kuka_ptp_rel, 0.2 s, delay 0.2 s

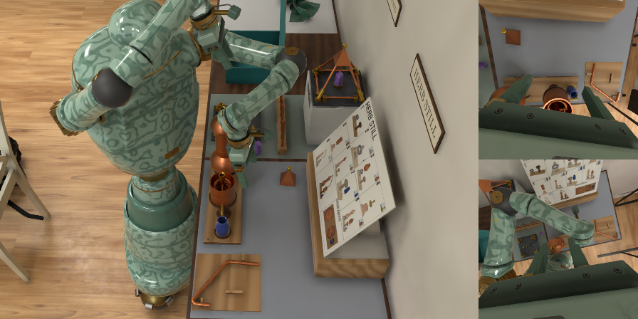R joints 138 0 -69 80 -108 120 9, 328 105 580, 30 28 -91, 68 -73 0, 38. L joints 100 25 -93 113 -136 111 83, 439 78 232, 22 7 -97, 52 -85 6, 98. Torso joints 366. Base. Camera 1113 -612 1400, -47 45 -76, 70 72 -1

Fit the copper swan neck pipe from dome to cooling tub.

R: PTP_REL {A1 -3.76, A2 2.52, A3 -4.22, A4 3.92, A5 0.71, A6 -0.45, A7 -6.02}
L: PTP_REL {A1 1.04, A2 4.56, A3 -0.74, A4 0.78, A5 1.53, A6 -5.58, A7 -13.17}
